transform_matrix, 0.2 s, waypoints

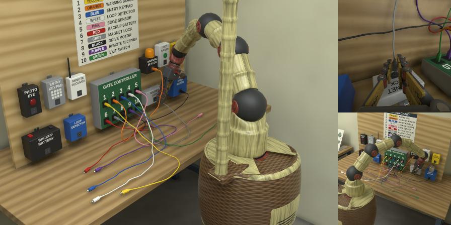R 751 -132 836, 8 37 -93, -20 92 34, 12. Base. Camera -887 1088 1733, 71 -55 -43, -61 -79 0
matrix: -0.977 -0.196 0.083 0.751 -0.153 0.918 0.366 -0.132 -0.148 0.345 -0.927 0.836; gripper: 0.012
base: 0.000 0.000 0.000

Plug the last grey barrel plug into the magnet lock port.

matrix: -0.977 -0.196 0.082 0.753 -0.153 0.918 0.366 -0.132 -0.147 0.345 -0.927 0.836; gripper: 0.000
